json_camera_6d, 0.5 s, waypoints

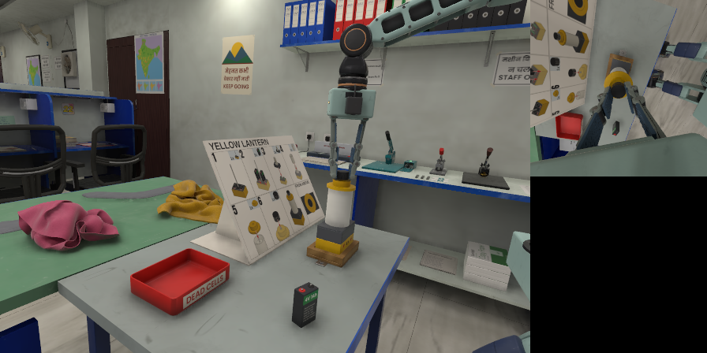R 185 -17 715, -5 98 21, 99 7 -7, 28. Base. Camera 337, 6 -98 -21
{"arm": {"position": [0.185, -0.017, 0.715], "rotation": [0.086, -0.204, 0.975, 0.995, 0.071, -0.073], "gripper": 0.028}, "base": [0.000, 0.000, 0.000]}

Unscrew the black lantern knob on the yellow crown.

{"arm": {"position": [0.185, -0.017, 0.717], "rotation": [-0.697, -0.191, 0.691, 0.715, -0.110, 0.691], "gripper": 0.039}, "base": [0.000, 0.000, 0.000]}
